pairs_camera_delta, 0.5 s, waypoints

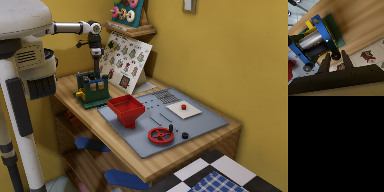R -260 -152 1485, 0 89 45, -29 -44 85, 35. Base. Camera 693, 1 -89 -46

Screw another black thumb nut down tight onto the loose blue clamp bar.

position x=+0 y=+0 z=+0 rotation rx=-0.2 ry=+50.7 rz=+25.9 grip=-17 | base forward=+0 left=+0 turn_left=+0.0
